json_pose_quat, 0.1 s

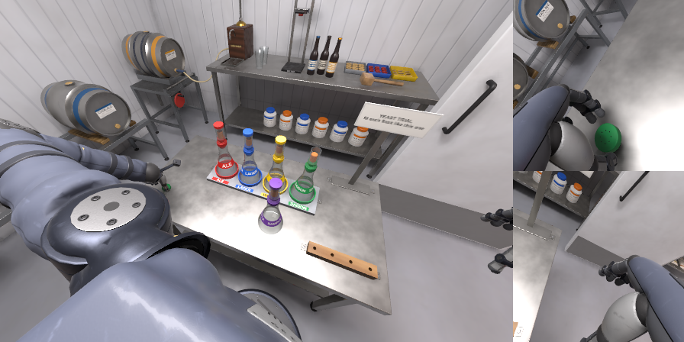R 499 -239 342, 0 0 -100, 100 0 0, 96, tips 15 -12 123, 21 106 124, 4 106 125, -13 107 122, -28 104 102. L 218 696 31, 0 0 -100, -24 -97 0, 49, tips 15 -15 124, 24 -80 125, 7 -79 125, -10 -40 66, -21 -39 59. Head 39 48. Camera 111 50 684, 52 42 -75, 63 -78 0
{"right": {"position": [0.499, -0.239, 0.342], "rotation": [0.000, -0.707, -0.707, 0.000], "gripper": 0.096, "thumb": [0.015, -0.012, 0.123], "index": [0.021, 0.106, 0.124], "middle": [0.004, 0.106, 0.125], "ring": [-0.013, 0.107, 0.122], "little": [-0.028, 0.104, 0.102]}, "left": {"position": [0.218, 0.696, 0.031], "rotation": [0.001, -0.993, 0.120, 0.002], "gripper": 0.049, "thumb": [0.015, -0.015, 0.124], "index": [0.024, -0.080, 0.125], "middle": [0.007, -0.079, 0.125], "ring": [-0.010, -0.040, 0.066], "little": [-0.021, -0.039, 0.059]}, "head": [0.679, 0.846]}

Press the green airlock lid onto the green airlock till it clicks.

{"left": {"position": [0.218, 0.696, 0.019], "rotation": [0.002, -0.993, 0.120, 0.002], "gripper": 0.028, "thumb": [0.015, -0.026, 0.124], "index": [0.024, -0.068, 0.125], "middle": [0.007, -0.067, 0.125], "ring": [-0.010, -0.039, 0.066], "little": [-0.022, -0.039, 0.059]}, "head": [0.682, 0.845]}
